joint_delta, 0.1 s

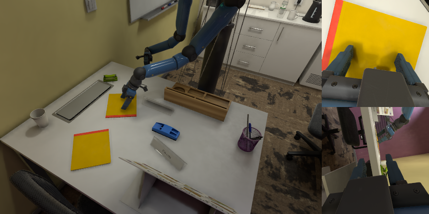R joints 48 -5 67 84 -101 151, 386 -233 317, 58 81 0, 0 0 100, 45. L joints -6 35 51 9 -58 -18, 731 114 338, 45 -18 -87, -37 -93 0, 94. Torso joints 635. Base. Camera 1038 981 1144, -41 -61 -68, -85 53 3

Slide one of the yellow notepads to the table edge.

R499500500500501501500 L500499495562466346501 B500500500
